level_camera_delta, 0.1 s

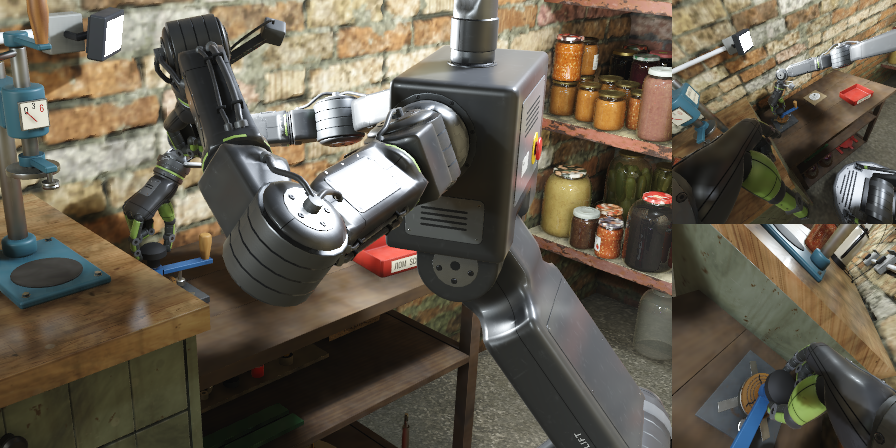R -345 640 1471, 0 100 1, -70 0 -71, 29, tips 16 17 124, 15 78 125, 6 44 65, -9 40 58, -21 40 52. L -138 341 1061, 28 95 17, 49 1 -87, 72, tips 15 12 123, 15 -106 124, 6 -44 74, -10 -40 66, -21 -39 60. Base. Camera 750, 0 37 93, 100 -1 0

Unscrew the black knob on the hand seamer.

R500500501500487500486t500502500i501497500m500500501r500500500l501500500 L500500500t500500500i500500500m500500501r500500500l500500500 B500500500
